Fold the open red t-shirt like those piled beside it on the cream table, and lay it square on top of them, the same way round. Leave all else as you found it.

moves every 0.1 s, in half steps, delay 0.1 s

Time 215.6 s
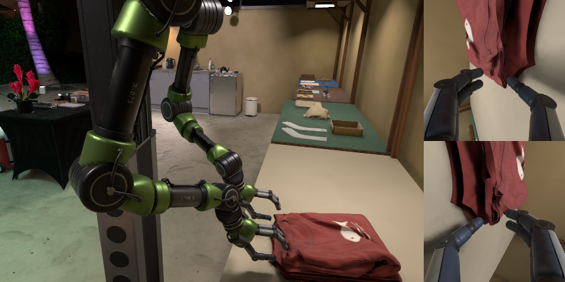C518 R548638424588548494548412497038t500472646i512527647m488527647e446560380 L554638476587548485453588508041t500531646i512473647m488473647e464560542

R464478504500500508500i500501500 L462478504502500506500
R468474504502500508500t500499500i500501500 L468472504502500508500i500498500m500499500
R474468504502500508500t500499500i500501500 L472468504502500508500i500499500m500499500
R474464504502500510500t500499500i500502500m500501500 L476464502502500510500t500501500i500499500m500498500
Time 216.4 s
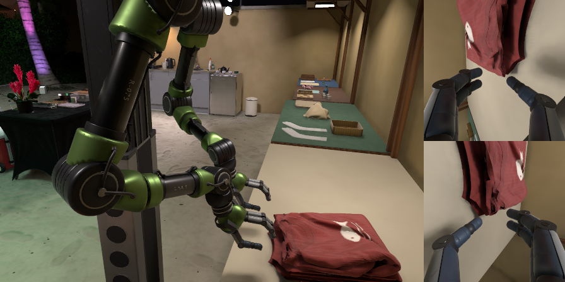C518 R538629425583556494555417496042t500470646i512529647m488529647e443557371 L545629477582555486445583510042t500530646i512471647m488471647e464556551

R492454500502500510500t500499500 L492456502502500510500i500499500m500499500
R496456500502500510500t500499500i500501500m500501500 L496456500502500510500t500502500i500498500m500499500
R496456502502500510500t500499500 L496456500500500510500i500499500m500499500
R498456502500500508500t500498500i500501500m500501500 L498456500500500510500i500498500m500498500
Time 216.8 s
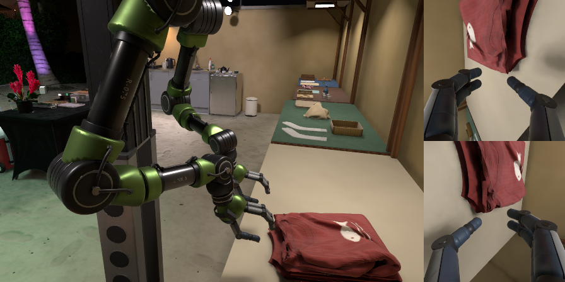C518 R537622425580560494560420496044t500469646i512530647m488530647e441556371 L544622477579560486441580511045t500531646i512470647m488470647e462555552

R498456500500500508500i500501500 L498456502502500508500i500499500
R498458500500500508500i500502500m500502500 L498458500502500508500t500501500
R498460500500500508500 L498460500502500506500i500499500
R500464500t500499500 L500464500502500506500t500501500m500499500
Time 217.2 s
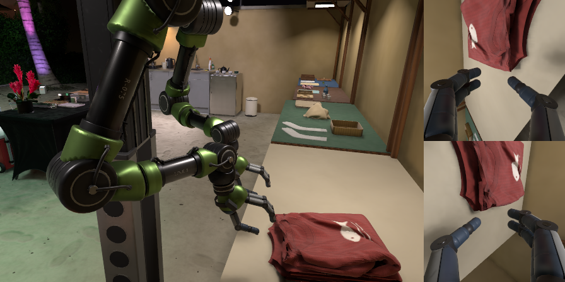C518 R537615425577564495564423496047t500467646i512531647m488531647e440556372 L543615477576564487437577511047t500532646i512469647m488469647e460555551

R500470500500500506500 L500470500500500506500i500499500
R500474500t500499500i500501500m500501500 L500474500t500501500i500499500m500499500
R500480500500500504500t500499500 L500480500500500504500i500499500m500499500
R500484500 L500484500
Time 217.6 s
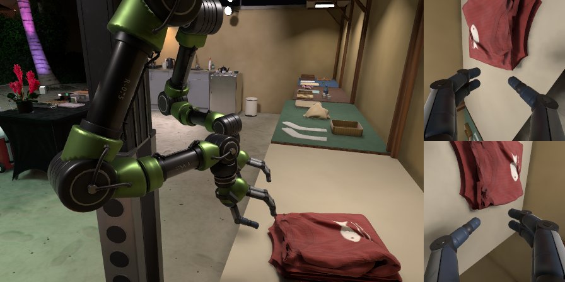C518 R537610425575566495566425496048t500467646i512532647m488532647e440556373 L543611477574566487435575511049t500533646i512468647m488468647e459555549

R500490500 L500490500
hold
hold
hold
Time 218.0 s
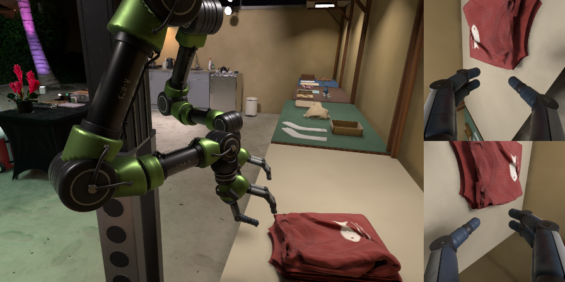C518 R537609425574567495567426496049t500466646i512533647m488533647e440556374 L543609477573567487434575511049t500534646i512468647m488467647e459555549

hold
hold
hold
R502500500
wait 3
R504502500500500502500 L504502500500500502500
R508504498t500501500m500499500 L508504498
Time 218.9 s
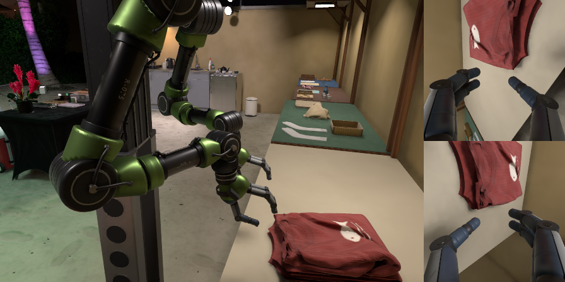C518 R537609425574567495567426496049t500466646i512533647m488533647e440556374 L543609477573567487434575511049t500534646i512468647m488467647e459555549

R516506498502502504500 L516506498502500506500
R522508496502502506500i500499500 L522510496502498506500t500499500i500501500m500501500
R528512496502502510500t500501500 L528514496502498510500
R534516496500502512500m500499500 L532518494502498512500
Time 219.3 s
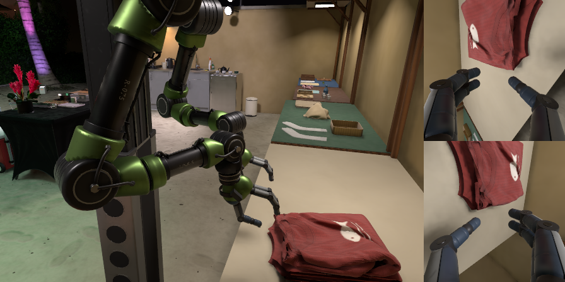C518 R539610425573569495568427494048t500467646i512532647m488532647e440557377 L546610477572569487432573512049t500533646i512468647m488468647e459557546

R538518496500502512500t500504499i500497499m500496499 L536522494502498514500t500496499i500503499m500503499
R542520496500502514500t500502500i500498500m500498500 L538524494502498514500t500498500i500502500m500502500
R542522494502502514500t500503499i500497499m500497499 L540526494504498516500t500496499i500503499m500503499
R544522496502502516500t500501500i500498500m500499500 L540526494504498516500t500499500i500501500m500502500
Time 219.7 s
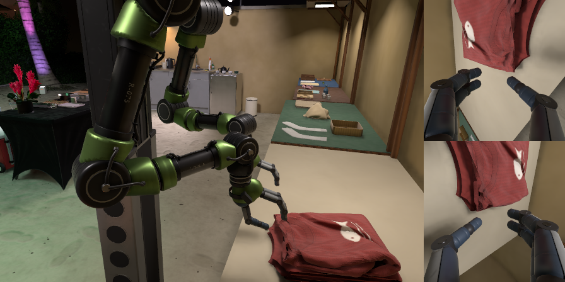C518 R545613425568573494573432494043t500469645i512530646m488530647e444561384 L551614476567574489427568512044t500531645i512470646m488470646e461560538

R542524496502502516500t500503500i500498500m500497500 L538526494504498516500t500497500i500502500m500502500
R542524496502502516500t500501501m500499501 L538528494502496516500t500501500i500499500m500499500
R542524496502502516500t500502500i500498500m500498500 L536528494502496516500t500497500i500502500m500502500
R540524496502502516500t500500501m500499500 L536530496502498518500t500499500
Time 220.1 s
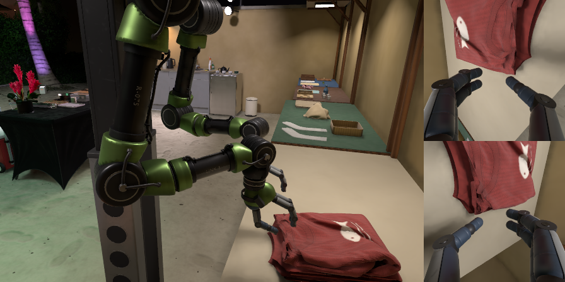C518 R551617424561579494579439492040t500471645i512528646m488528647e451564392 L557618475560579491421561512041t500529645i512471646m488471646e466564529

R538526496502502516500 L534530496502498518500t500497500
R538526496502502516500i500501500 L532532496502498518500t500500501i500502500
R536528496500502516500t500501500i500499501 L530532496504498518500t500497500m500501500
R536528496500502516500i500501500 L530532494504498518500t500499500i500502500m500502500
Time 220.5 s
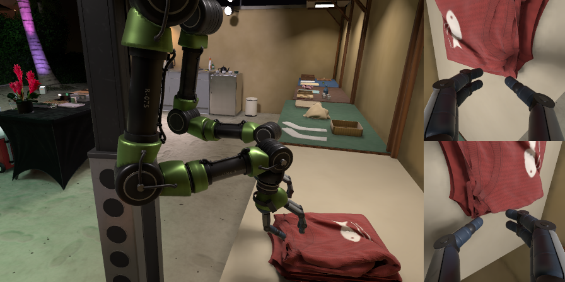C518 R558621423554584494583446491039t500471646i512528646m488527647e459567397 L562623475552585493416553511038t500527646i512473646m488473646e473566522

R534528498502502516500t500505499i500497500m500497500 L528532494502498518500t500496499i500502500
R530528498502502514500t500502500m500498500 L526530494502498516500t500501500
R526524498502502512500t500504499m500498500 L522526496502498514500t500497499m500501500
R520520498502502510500t500501500i500498500m500498500 L518522498502500512500t500501500i500501500m500502500
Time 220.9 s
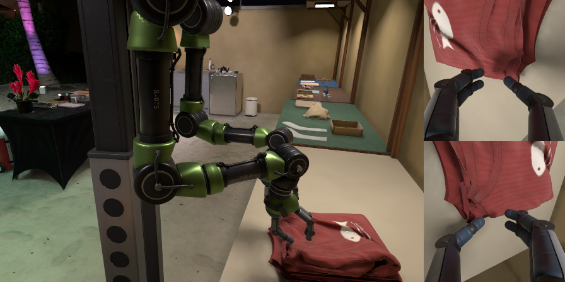C518 R563626423547588494588453490034t500474646i512526646m488525647e468568400 L567629474544590494411545511034t500525645i512475646m488475646e481568517

R516516500502500508500m500499500 L512518498502500510500t500497499i500501500m500501500
R510512500500500508500 L508514498t500501501m500501501
L504508500500500504500t500498500i500501500m500501500
Lt500495499i500504499m500504499
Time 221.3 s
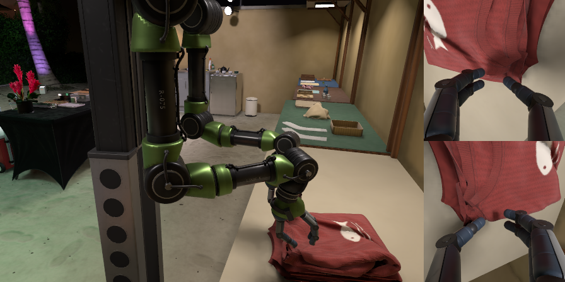C518 R566629423543590495590457489032t500475645i512524646m488524647e473568402 L569632474540592495409540511032t500524645i512476646m488476646e486568514

Lt500501500i500500501m500501500
Lm500499501
Lm500498501
hold
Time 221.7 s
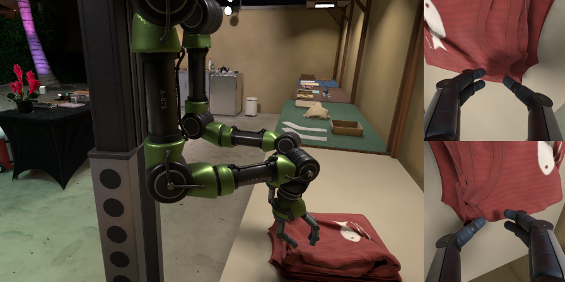C518 R566629423542591494590458489032t500475645i512524646m488524647e475568402 L569632474539592495409539511031t500524645i512476647m488476647e487568514

Rt500498500i500501500m500501500 Lt500502501i500499500m500499500
R498500500500500498500 L496500500500500498500
R494500502500500496500t500499500 L494500500500500496500t500501500
R490500502500500494500 L490500498500500494500
R488500504500500492500 L488498498498500492500
R484500504500500490500 L486500498498500488500
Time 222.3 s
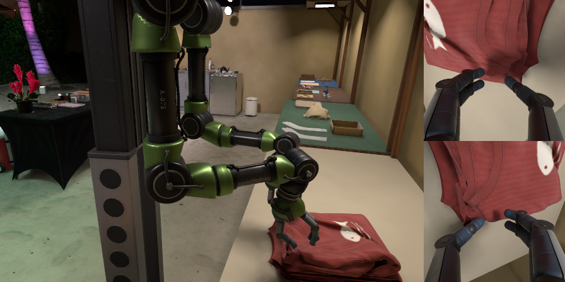C518 R565629423543590495589457489034t500474646i512525646m488525647e473568402 L569632474540591495409541511034t500526646i512475647m488475647e486568514

R484502504498500488500 L484500500498500486500
R484504504498500486500 L484502498498500486500
R484506504498500486500 L484502498498500486500
R486506504498500486500 L486504498498500486500
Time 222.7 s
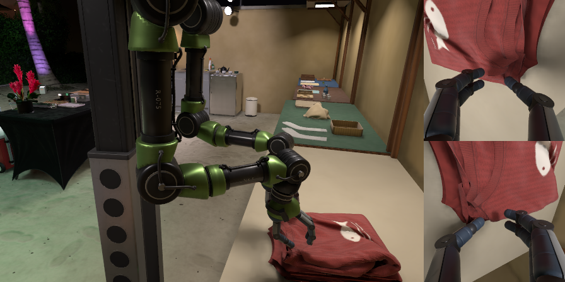C518 R563629423548587494587451489034t500474646i512525646m488525647e469568401 L567632473546589494412546511034t500526645i512475647m488475647e481568517

R486508504498500488500 L488506500498500486500
R490508504498500488500 L488506500498500486500
R492510504498500490500 L490506500498500486500
R494512502500500490500 L492508500498500488500
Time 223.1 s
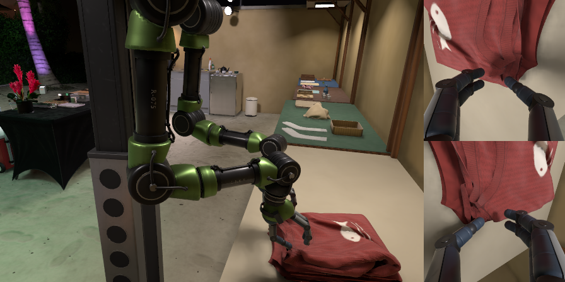C518 R562630424554584493583446490034t500474646i512525646m488525647e465568399 L565633473552585493416553510034t500526645i512475647m488475647e478567519

R496516500500500490500 L496510500498500488500
R498522500500500490500 L498516500498500490500
R500526500498500490500 L498522500498500490500
R502524500 L500526500500500492500
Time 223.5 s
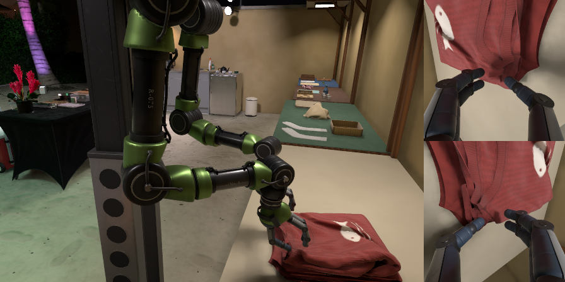C518 R561633424558581493580441490034t500474646i512525646m488525647e462567398 L565635473558581493419558510034t500526645i512475647m488475647e475567522

R506520500 L502526500500500492500
R514514498 L510520498
R522508496 L518514498
R526504496 L524508496
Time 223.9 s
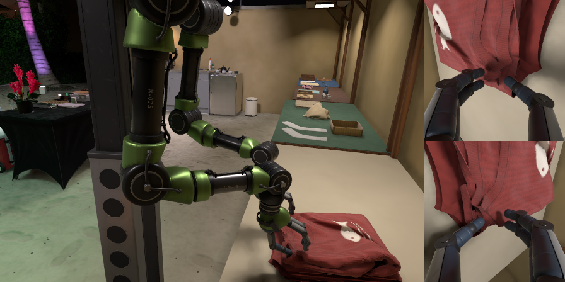C518 R562636424561579492578439490034t500474646i512525646m488525647e462567398 L565638473561579493422561510034t500526645i512475647m488475647e475567522

R528502496 L526504496
R524500496 L524502496
R520500498 L522500498
R516498498 L516498498
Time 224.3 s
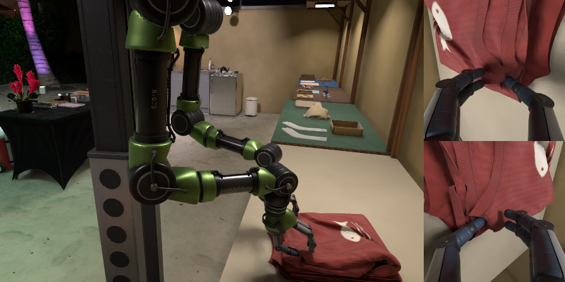C518 R567637424561579492579439490034t500474646i512525646m488525647e466568399 L569640472561579493422562510034t500526645i512475647m488475647e477567520

R512498500 L510498498
L506498498
hold
hold
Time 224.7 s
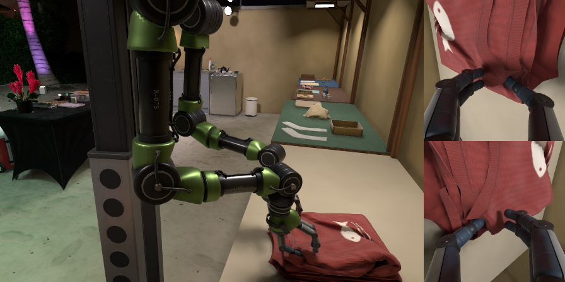C518 R569637423561579492579439490034t500474646i512525646m488525647e468568400 L571639472561579493422562510034t500526645i512475647m488475647e479567519

hold
Lt500501501
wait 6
Lt500500499
hold
hold
hold
hold
Lt500499501
hold
Rm500499500 Li500502500m500501500
R500500500500500502500t500502500i500499500m500498500 L498500500t500497499i500503499m500503499
R500502500502500506500t500507498i500495499m500495499 L498502502500500502500t500493497i500507498m500507498
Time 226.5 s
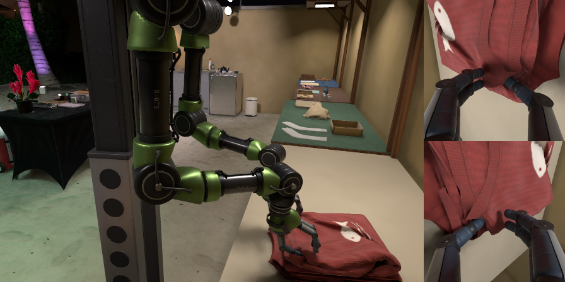C518 R569637423561579492579439490034t500474646i512525646m488525647e468568400 L572639472561579493422562510034t500526646i512475647m488475647e479567519

R500504498502500510500t500502500i500499500m500499500 L496502502500500504500t500488496i500510497m500510497
R500504498502500512500t500508498i500494499m500494499 L496502502500500506500t500486495i500512497m500512497
R500504500502500514500t500502501i500497501m500497501 L496502500t500483493i500514495m500514495
R500504500502500514500t500500501i500499500m500499500 L496502500500500504500t500487495i500512497m500511497
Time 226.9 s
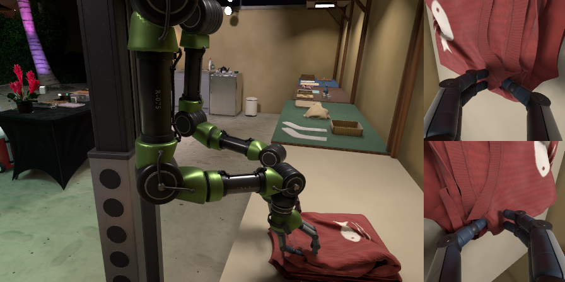C518 R569637423557582493581442490027t500478645i512522646m488522646e470568401 L571640472560580493421561510014t500515642i512484645m488484644e479568518

R498504500502500514500t500505499i500496499m500495499 L494502500500500504500t500490496i500509497m500509497
R498504500502500514500t500516494i500488496m500488496 L494502500500500504500t500493499i500507499m500507499
R498504500502500514500t500523490i500482494m500482494 L494502502502500506500t500491497i500509497m500509498
R498504500502500514500t500519491m500485494 L494502502i500510497
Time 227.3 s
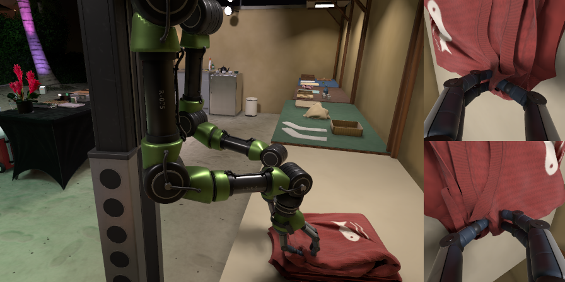C518 R569638423551586494585448490015t500485644i512517645m488516645e473568402 L571640472558581493420559510003t500509640i512489644m488490643e480568518

R498504500502500514500t500512495i500489497m500488496 L494502502t500488495i500512496m500512496
L494502500500500504500
R496504500i500490496 L494502500t500486494i500513495m500512495
R494502500500500504500t500512495i500489496m500488496 L494502500m500513494
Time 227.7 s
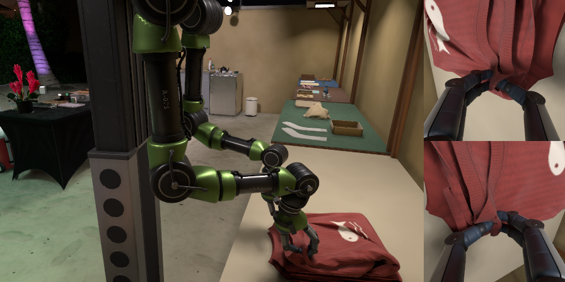C518 R569639423545589495589455489000t500494641i512510644m488509644e477568403 L570641472556582493418557510002t500509642i512490645m488491644e481568518

R496502500t500513494i500488495m500488495 L494502500t500485493i500514494
hold
R498500500m500487494
Ri500488495m500487495
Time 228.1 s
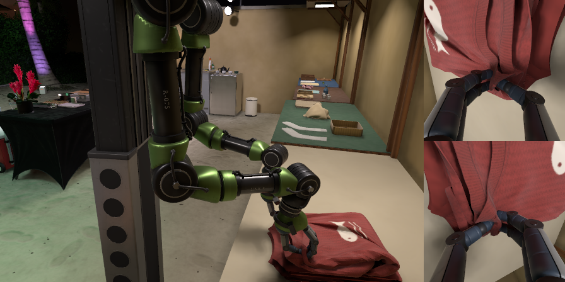C518 R569640423543590495589456489000t500494641i512510644m488509644e478568403 L570641472556583493418556510002t500509642i512490645m488490645e481568518

hold
R498500500
Rt500514493i500487495m500487494
hold
hold
hold
hold
Rm500486494
hold
hold
hold
Ri500487494
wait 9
R496496500500500498500 L498498502
R494494500500500496500 L496496502500500498500
R490490500500500494500 L496492502
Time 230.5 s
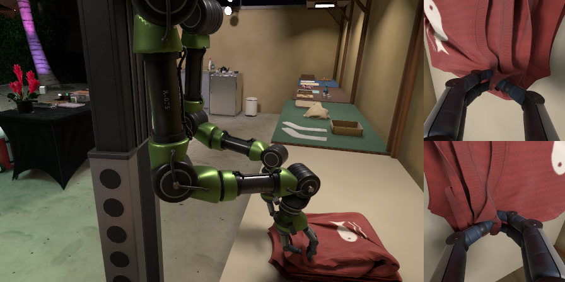C518 R569640423544590495589456489000t500494642i512509645m488509645e478568403 L570641472556583493418556510002t500509642i512490645m488490645e480568518

R488488500498500492500 L496490502500500496500
R486488500498500490500 L496488502500500496500
R486488500498500488500 L494488502500500494500
R486490500498500488500 L494490502
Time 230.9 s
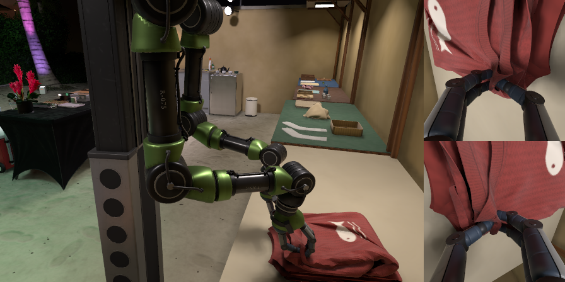C518 R567638423547588494587452489000t500494642i512509645m488508645e474568402 L569640473557582493419558510002t500509642i512490645m488490645e479567518

R484492500498500488500 L494490504500500494500
R486494500498500488500 L494492504
R484498500500500488500 L494494504498500494500
R484498498500500488500 L492496504
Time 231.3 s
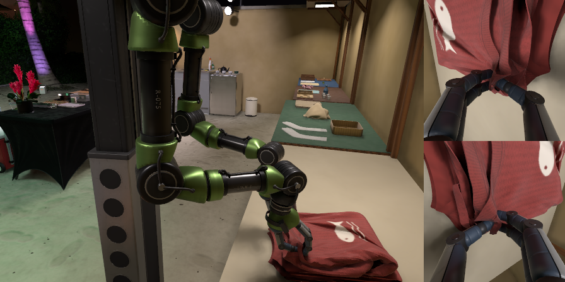C518 R565637423553585493584447490000t500494642i512509645m488508645e469568401 L569638473559580493420560510002t500509642i512490645m488490645e478567519

R482500498498500488500 L492498504498500494500
R482500498498500488500 L490498504
R482500500498500488500 L490498506500500494500
R482502500498500488500 L488498506
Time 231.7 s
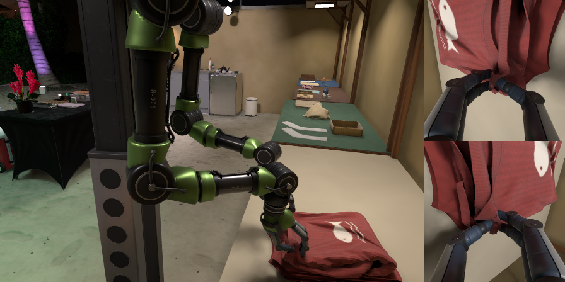C518 R563637423558581493581442490000t500494642i512509645m488508645e465568399 L568638474561579492422562509002t500508642i512490645m488490645e476567521

R482502500498500488500 L488498506500500494500
R484502498500500490500 L490500506
R486500498500500492500 L492500504
L494500504500500498500
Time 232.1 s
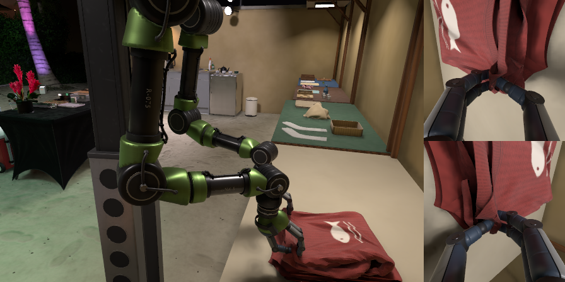C518 R561637423563578492577437491000t500494642i512509645m488508645e460567397 L566638474563577492424564509002t500508642i512490645m488490645e474566522

R494500500
hold
hold
hold
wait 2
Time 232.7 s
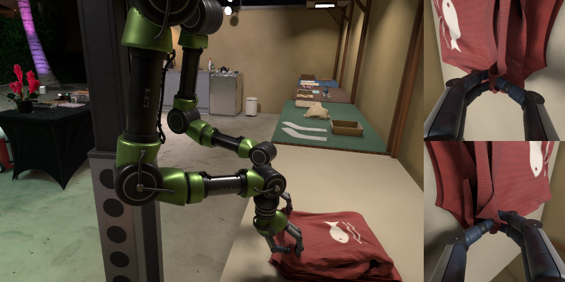C518 R560637423564577492576436491000t500494642i512509645m488508645e459566396 L566638475564577492424564509002t500508642i512490645m488490645e473566523

R496502500 L498500500
R496504500 L496504500
R494506500 L496506500
R496508500m500487494 L496506500
Rt500508496i500491496m500492496 Lt500491496i500510496m500509497
R498504500t500497501i500501500m500501500 L498502500t500502501i500499500m500499500
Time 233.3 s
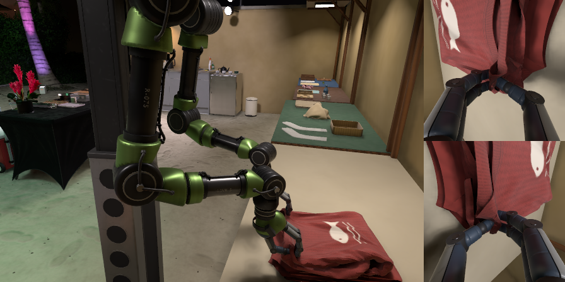C518 R560638423564577492576436491000t500494642i512509645m488508645e458566396 L566639475564577492424564509002t500508642i512490645m488490645e473566523

R502500500t500488504i500508502m500509502 L500500500t500510503i500493501m500492501
R502498500t500487504i500508502 L502498500t500511504i500491502m500491502
R504496500t500484503i500512502m500512501 L504496500t500514503i500488501m500488501
R504494500t500494501i500505500m500505500 L506494500t500507501i500494501m500494501
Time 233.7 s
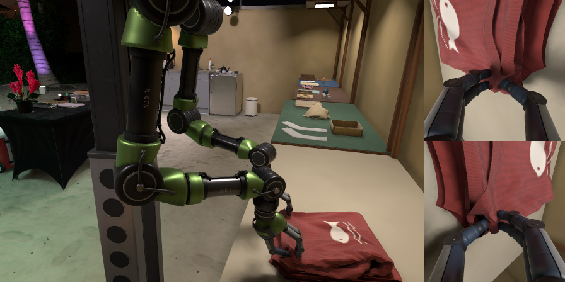C518 R560639423564577492576436491012t500486644i512514646m488514646e459566396 L566639475564577492424564509014t500516644i512485646m488485646e473566523

R506494500t500491500i500507500m500507500 L506494500t500506500i500494500m500494500
R506494500i500504500m500504500 L506494500
R500494500t500494500i500505500m500505500 L500494500t500503500i500496500m500496500
R494496500t500496500 L494496500t500503500
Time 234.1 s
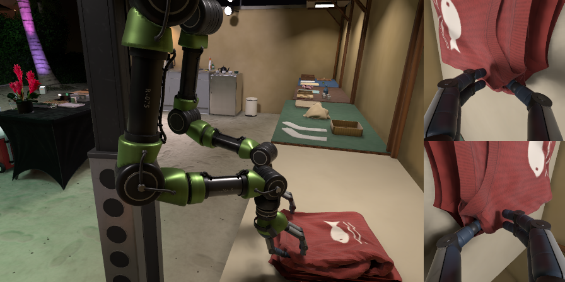C518 R561638423564577492576436491030t500475645i512522646m488522647e459567397 L567639475564577492424564509030t500524646i512477647m488477646e473566522

R486498502t500497500 L486496500t500502500
R480498502t500497500i500502500m500502500 L480498502i500498500m500498500
R474498504 L474498504t500501500i500499500m500499500
R470496504m500502500 L470498504t500501500i500499500m500499500
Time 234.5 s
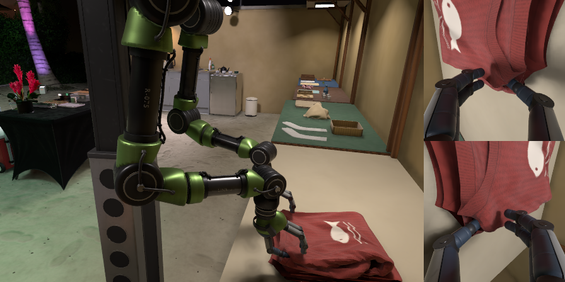C518 R560638423564577492576436491036t500472645i512525646m488525647e458566396 L566638475564577492424564509035t500527646i512475647m488475647e473566523

R464496504t500501500i500501500 L466496504i500499500
R460494504t500501500i500501500 L460494504t500501500m500499500
R456492506500500496500 L456492506500500498500t500501500i500499500
R456488506i500501500m500501500 L454488506498500494500t500501500i500499500m500498500
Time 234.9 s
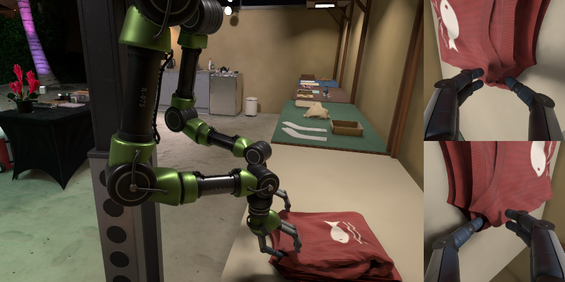C518 R555637423564577492576436491038t500471645i512526647m488527647e455565394 L561638475564577492424564509037t500528646i512474647m488474647e470565526

R458484506498500494500i500501500 L458484506t500501500i500499500
R464480504498500494500t500499500i500502500m500501500 L464480506498500492500t500501500i500498500
R472474504498500492500m500501500 L472474504t500501500
R478468502500500492500t500498500m500501500 L478468504500500492500t500502500m500499500
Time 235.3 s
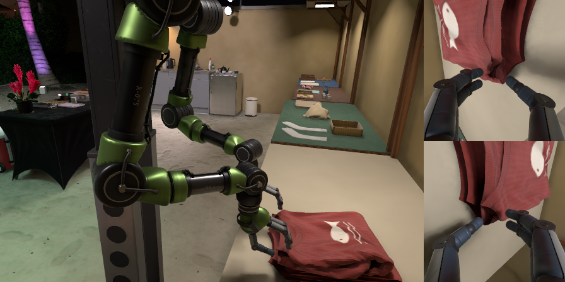C518 R549635424566575492574434491039t500471645i512528647m488528647e450564390 L555636476566575492426566509039t500529646i512473647m488472647e465563532

R484460502500500492500t500499500m500501500 L484460502t500501500
R486456502500500494500t500499500i500501500m500502500 L486456502500500494500t500501500i500499500m500499500
R490454502500500494500 L490452502498500494500t500501500m500499500
R494454502t500499500i500501500 L494452500498500494500i500499500m500499500
